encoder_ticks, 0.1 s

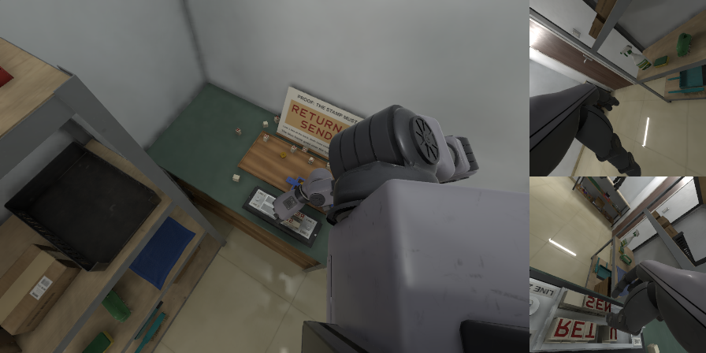R joints -55 23 115 55 -21 -71, 134 -302 872, 21 -9 -97, 70 71 8, 15, tips 15 25 124, 22 65 125, 5 44 65, -12 41 57, -27 39 52. L joints -34 5 123 146 57 -149, 277 280 932, -1 34 -94, -92 -37 -12, 96, tips 15 12 123, 26 -105 124, 5 -106 125, -16 -106 122, -40 -102 103. Torso joints 661. Base. Head -83 66. Camera 167 -59 1751, 5 -40 -91, -99 -12 0
1419,2306,3355,2672,1807,1244,15,15,25,124,22,65,125,5,44,65,-12,41,57,-27,39,52,1657,2099,3449,3709,2699,353,96,15,12,123,26,-105,124,5,-106,125,-16,-106,122,-40,-102,103,661,0,0,2048,1101,2798

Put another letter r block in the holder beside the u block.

1424,2254,3370,2461,1824,1489,17,15,24,124,23,68,125,5,44,71,-12,40,63,-27,37,57,1657,2100,3450,3709,2699,353,96,15,12,123,26,-105,124,5,-106,125,-16,-106,122,-40,-102,103,661,0,0,2048,1102,2798
